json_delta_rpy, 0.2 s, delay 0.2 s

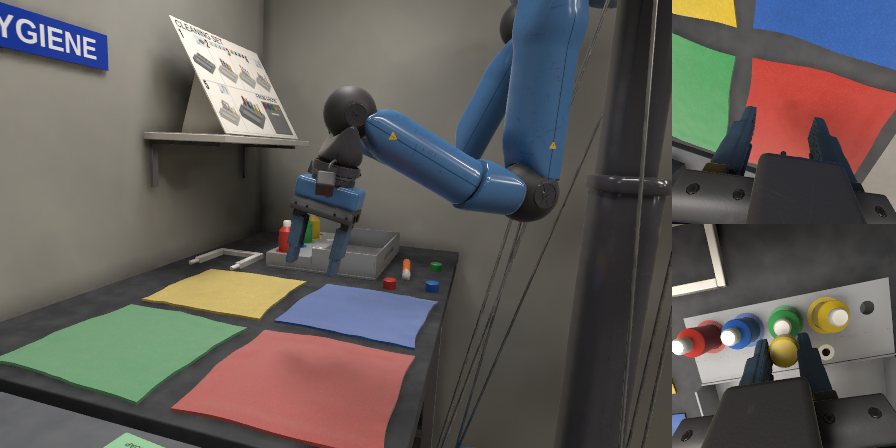R 597 -204 154, 34 0 -94, 0 -100 -1, 29. L 378 375 143, 21 0 -98, -98 -1 -21, 56. Base. Camera 149 1000 312, 29 -94 -17, -95 -31 4

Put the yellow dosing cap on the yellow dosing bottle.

{"right": {"position": {"x": 2.4, "y": -19.7, "z": -4.4}, "grip": 0.01}}
